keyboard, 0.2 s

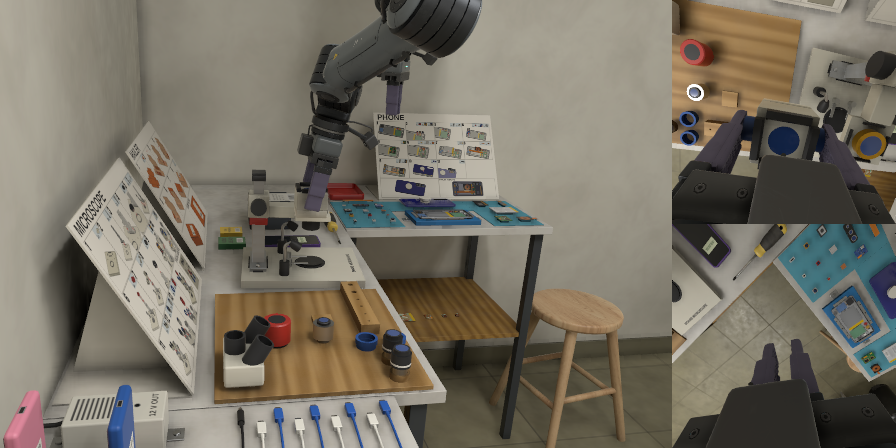R 153 179 1523, 0 100 1, 34 0 94, 17. L -34 302 1098, -22 98 -3, -15 0 99, 82. Base. Camera 515, 2 31 95, 100 -5 0

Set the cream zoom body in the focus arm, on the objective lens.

L> a1 f4 w47 x10
